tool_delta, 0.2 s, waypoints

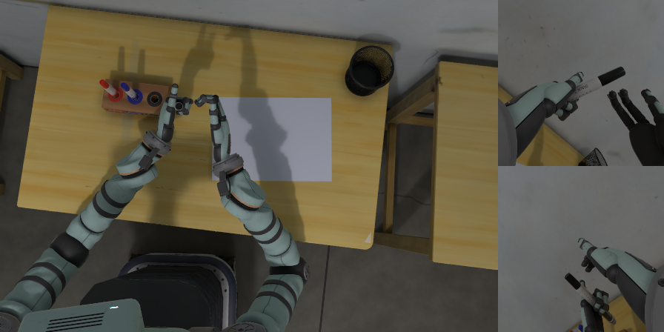R -125 1099 202, -88 -16 44, 46 -7 89, 0, tips 54 81 67, 20 68 89, 4 71 94. L -105 1163 236, 95 -22 22, 23 4 -97, 0, tips 54 -81 66, 18 -35 50, 4 -38 47. Base. Camera 1398, 0 100 9, 100 0 0

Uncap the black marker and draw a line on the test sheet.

R501499524501500499500i500500500m500500500 L500500500t501501501i500497497m500496497 B500500500
